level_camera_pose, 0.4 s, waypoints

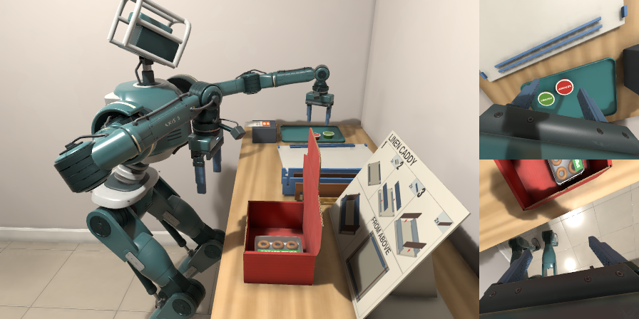R -82 401 809, 0 100 0, -25 0 -97, 110. L 338 479 1519, 0 100 2, -82 -1 57, 74. Base. Camera 587, -1 40 92, 100 2 0
R479600452500600500475500403110 L584620630500600502418499557074 B500500500

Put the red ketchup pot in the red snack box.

L584620630500600502418498557074 B498527512
